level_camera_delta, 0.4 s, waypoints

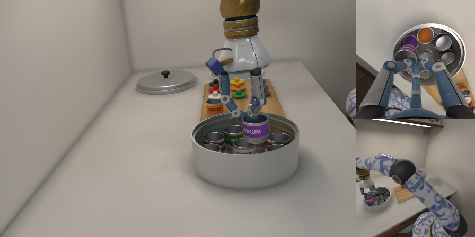R 104 269 657, 4 100 -7, -34 7 94, 0, tips 0 -9 146, 3 4 145, -4 4 144. Base. Camera 388, -4 37 93, 99 10 0

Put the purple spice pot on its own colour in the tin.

R498500491499501500504t500515492i486489488m513490490 B500500500
